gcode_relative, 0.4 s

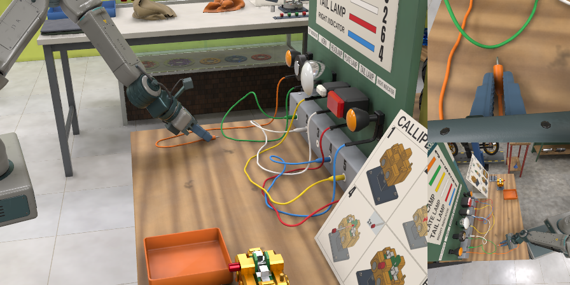R 646 -29 17, 72 -7 -69, -8 -100 2, 10. Camera 128 -1277 639, 36 83 -43, 91 -41 -3

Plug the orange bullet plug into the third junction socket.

G91 G1 X10.2 Y-3.8 Z22.8 A0.0 B0.0 C0.0 S0.0
